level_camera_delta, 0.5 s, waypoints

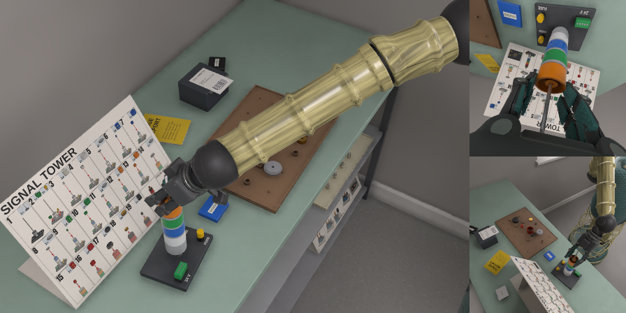R -149 889 703, -50 80 33, -54 0 -84, 49. Base. Camera 1122, 0 74 68, 100 0 0

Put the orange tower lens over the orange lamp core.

R500502500500500500512 B500500500
